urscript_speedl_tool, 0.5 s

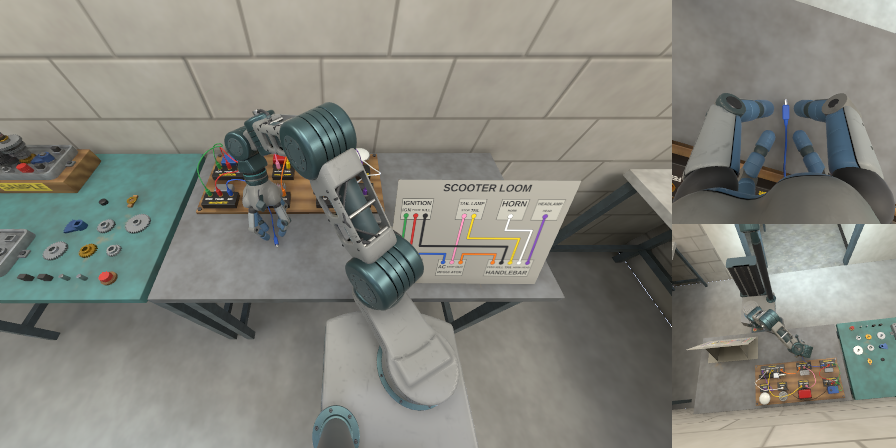R -190 630 403, 11 93 -36, -87 26 42, 44, tips 0 -31 157, 31 0 158, 0 32 157, -32 0 157. Base. Head 2 56. Camera 1535, 0 83 56, 100 0 0

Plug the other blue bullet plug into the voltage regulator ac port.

speedl(in_tool([0.011, -0.003, 0.057, 0.01, 0.00, -0.02]), a=5)
rq_move(201)
set_thumb([0.000, 0.012, -0.001])
set_index([-0.014, 0.000, -0.002])
set_middle([0.000, -0.012, -0.001])
set_ring([0.012, 0.000, -0.001])
set_base([0.000, 0.000, 0.000])
set_head([0.00, 0.00])
